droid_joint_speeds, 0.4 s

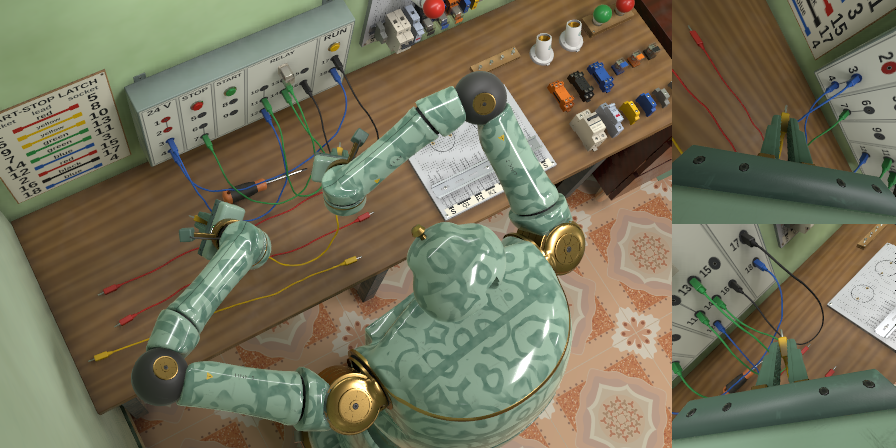R joints 136 4 -116 109 -126 109 -74, 493 -67 1016, 51 -43 -75, -68 -73 -5, 11. L joints 126 52 -119 126 -148 80 -77, 547 230 973, 64 5 -76, 52 -76 39, 11. Torso joints 254. Base. Camera 17 493 2606, 21 -27 -94, -60 -79 10

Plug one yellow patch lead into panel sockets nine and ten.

[0.02, 0.07, 0.06, -0.29, -0.06, -0.39, -0.55, 1.00, -0.27, -0.11, 0.26, -0.26, 0.14, -0.73, -0.16, 1.00, 0.002, 0.000, 0.000, 0.000]
